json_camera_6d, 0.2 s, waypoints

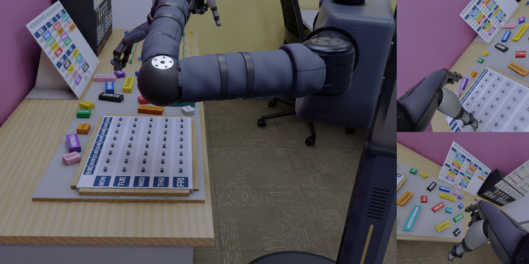R 12 -385 1526, -3 89 46, -94 -18 28, 72, tips 15 -12 123, 15 106 124, 6 44 74, -10 40 67, -22 39 60. L -151 -172 1171, -3 89 46, 94 18 -28, 96, tips 15 12 123, 21 -106 124, 4 -106 125, -13 -107 122, -28 -104 102. Base. Camera 638, 3 -89 -46
{"right": {"position": [0.012, -0.385, 1.526], "rotation": [-0.332, 0.423, -0.843, -0.943, -0.181, 0.281], "gripper": 0.072, "thumb": [0.015, -0.012, 0.123], "index": [0.015, 0.106, 0.124], "middle": [0.006, 0.044, 0.074], "ring": [-0.010, 0.040, 0.067], "little": [-0.022, 0.039, 0.060]}, "left": {"position": [-0.151, -0.172, 1.171], "rotation": [0.332, -0.425, 0.842, 0.943, 0.179, -0.281], "gripper": 0.096, "thumb": [0.015, 0.012, 0.123], "index": [0.021, -0.106, 0.124], "middle": [0.004, -0.106, 0.125], "ring": [-0.013, -0.107, 0.122], "little": [-0.028, -0.104, 0.102]}, "base": [0.000, 0.000, 0.000]}

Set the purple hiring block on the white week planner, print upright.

{"right": {"position": [0.010, -0.384, 1.525], "rotation": [-0.332, 0.424, -0.842, -0.943, -0.180, 0.281], "gripper": 0.072, "thumb": [0.015, -0.012, 0.123], "index": [0.016, 0.106, 0.124], "middle": [0.006, 0.044, 0.074], "ring": [-0.010, 0.040, 0.066], "little": [-0.022, 0.039, 0.059]}, "left": {"position": [-0.153, -0.171, 1.171], "rotation": [0.331, -0.426, 0.842, 0.943, 0.178, -0.281], "gripper": 0.096, "thumb": [0.015, 0.012, 0.123], "index": [0.021, -0.106, 0.124], "middle": [0.004, -0.106, 0.125], "ring": [-0.013, -0.107, 0.122], "little": [-0.028, -0.104, 0.102]}, "base": [0.004, 0.000, 0.048]}
